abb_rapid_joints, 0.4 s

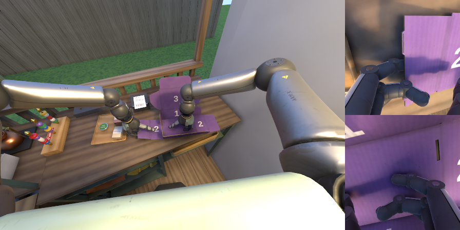R joints 91 25 -117 100 -66 -8 -99, 502 -139 8, 7 -6 -100, -12 -99 5, 59, tips 0 -98 131, 23 -7 135, 0 -21 98, -23 -7 133. L joints 98 34 -125 106 -52 1 -115, 490 157 24, 1 -13 -99, -7 -99 13, 59, tips 0 99 130, 23 7 134, 0 22 97, -23 7 134. Torso joints 761. Base. Head -7 53. Camera 126 -9 657, 60 -8 -80, -12 -99 0
T_ROB_R: MoveAbsJ [90.8,25.4,-116.8,99.9,-65.8,-8.4,-99.5], vmax, fine, tool0;
T_ROB_R: g_MoveTo 58.9;
T_ROB_R: Set_thumb [0.0,-97.8,131.1];
T_ROB_R: Set_index [23.0,-6.7,134.6];
T_ROB_R: Set_middle [0.0,-21.2,97.9];
T_ROB_R: Set_ring [-23.0,-6.7,132.7];
T_ROB_L: MoveAbsJ [98.3,34.4,-125.1,105.7,-51.6,0.9,-115.5], vmax, fine, tool0;
T_ROB_L: g_MoveTo 59.2;
T_ROB_L: Set_thumb [0.0,98.5,130.4];
T_ROB_L: Set_index [23.0,7.3,134.4];
T_ROB_L: Set_middle [0.0,21.6,97.3];
T_ROB_L: Set_ring [-23.0,6.6,134.4];
Set_torso [760.6];
Set_base [0.0,0.0,0.0];
Set_head [-7.2,53.0];

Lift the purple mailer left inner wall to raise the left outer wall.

T_ROB_R: MoveAbsJ [90.1,23.0,-118.0,98.1,-67.5,-9.0,-98.2], vmax, fine, tool0;
T_ROB_R: g_MoveTo 43.9;
T_ROB_R: Set_thumb [0.0,-90.0,137.2];
T_ROB_R: Set_index [23.0,-6.4,134.8];
T_ROB_R: Set_middle [0.0,-21.1,97.8];
T_ROB_R: Set_ring [-23.0,3.2,140.1];
T_ROB_L: MoveAbsJ [101.0,29.1,-121.1,109.7,-57.7,-2.4,-100.2], vmax, fine, tool0;
T_ROB_L: g_MoveTo 59.0;
T_ROB_L: Set_thumb [0.0,98.6,130.3];
T_ROB_L: Set_index [23.0,7.1,133.4];
T_ROB_L: Set_middle [0.0,21.6,97.2];
T_ROB_L: Set_ring [-23.0,6.9,134.2];
Set_base [0.0,0.1,0.0];
Set_head [-7.3,53.1];
